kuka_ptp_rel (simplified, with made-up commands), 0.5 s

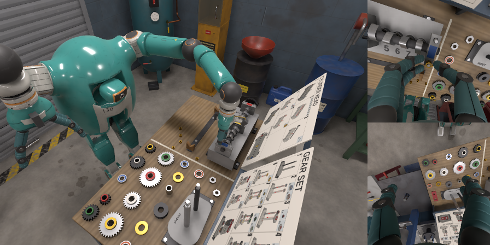R joints 125 85 -84 96 -62 107 131, 418 -319 1205, 0 0 -100, 0 100 0, 126, tips 0 -75 146, 12 74 147, -12 74 147. L joints 106 40 -93 48 -70 85 -38, 626 185 982, -1 0 -100, 41 -91 0, 17, tips 0 18 145, 12 -17 146, -12 -17 147. Torso joints 471. Base. Camera 901 -341 1629, -49 53 -70, 73 69 1

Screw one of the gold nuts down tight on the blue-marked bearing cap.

L: PTP_REL {A1 -0.74, A2 0.15, A3 0.75, A4 0.75, A5 -0.84, A6 -0.85, A7 -7.51}
L: GRIP(6.3)
L: SET_thumb({thumb_x 0.0, thumb_y -5.3, thumb_z -0.2})
L: SET_index({index_x 0.0, index_y 3.7, index_z -0.7})
L: SET_middle({middle_x 0.0, middle_y 7.2, middle_z -0.8})
